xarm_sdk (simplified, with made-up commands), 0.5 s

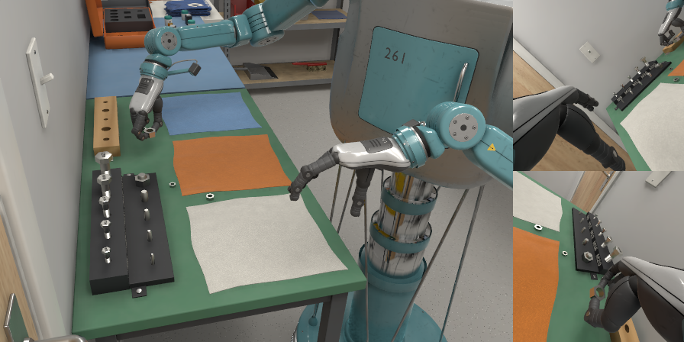R 354 -512 881, 0 0 -100, 96 28 0, 10, tips 18 29 107, 18 64 108, 6 45 63. L 407 10 983, 32 -27 -91, -69 59 -42, 96, tips 15 12 123, 21 -106 124, 4 -106 125. Base. Camera 971 323 1430, -66 -54 -53, -65 76 4
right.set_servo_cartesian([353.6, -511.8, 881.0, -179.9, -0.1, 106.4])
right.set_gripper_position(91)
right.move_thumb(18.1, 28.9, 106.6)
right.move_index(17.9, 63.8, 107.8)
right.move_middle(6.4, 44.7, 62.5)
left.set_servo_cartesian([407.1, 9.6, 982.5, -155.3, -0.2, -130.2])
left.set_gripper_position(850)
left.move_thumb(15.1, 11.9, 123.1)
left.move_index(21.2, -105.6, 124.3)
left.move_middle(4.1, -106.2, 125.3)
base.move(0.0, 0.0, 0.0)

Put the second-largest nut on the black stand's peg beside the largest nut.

right.set_servo_cartesian([405.2, -455.8, 878.9, -180.0, 0.0, 111.7])
right.set_gripper_position(0)
right.move_thumb(18.3, 32.5, 105.2)
right.move_index(18.7, 59.1, 106.0)
right.move_middle(6.4, 44.7, 62.4)
left.set_servo_cartesian([407.2, 9.6, 982.5, -155.3, -0.3, -130.2])
